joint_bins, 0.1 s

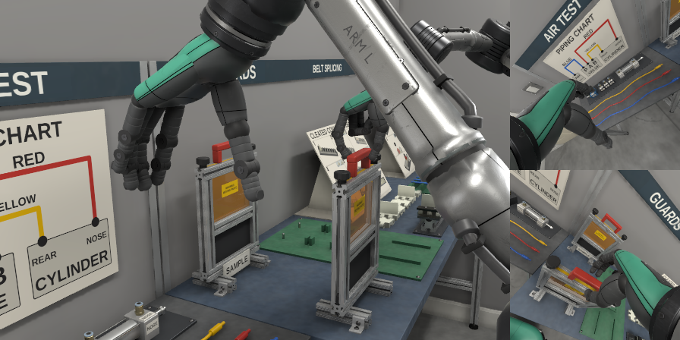R joints 132 41 -98 126 84 -81 84, 404 -48 300, 2 2 -100, 100 3 2, 34, tips 15 22 124, 24 71 125, 6 71 125, -10 40 65, -22 39 58. L joints 12 78 39 109 83 -102 12, 381 460 359, 0 0 -100, -100 0 0, 96, tips 15 12 123, 21 -106 124, 4 -106 125, -13 -107 122, -28 -104 102. Torso joints 294. Base. Camera 105 806 465, 51 -83 -21, -85 -52 -2

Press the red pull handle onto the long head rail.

128 128 128 128 128 128 128 91 128 128 128 128 128 128 128 128 128 128 128 128 128 128 129 128 128 128 128 128 128 128 255 128 128 128 128 128 128 128 128 128 128 128 128 128 128 128 128 128 128 128
